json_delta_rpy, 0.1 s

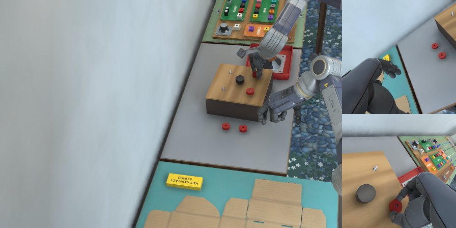R 490 -153 99, -1 1 -100, 41 -91 -1, 11, tips 14 30 124, 15 66 125, 7 45 63, -10 43 56, -22 41 51. L 401 184 191, 0 0 -100, -100 0 0, 84, tips 15 3 125, 24 -96 125, 7 -96 125, -10 -40 66, -21 -39 59. Base. Camera 424 1342 1288, 19 -71 -67, -98 -17 -10

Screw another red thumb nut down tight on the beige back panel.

{"right": {"position": {"x": -1.1, "y": -0.7, "z": -0.8}, "grip": 0.00}}
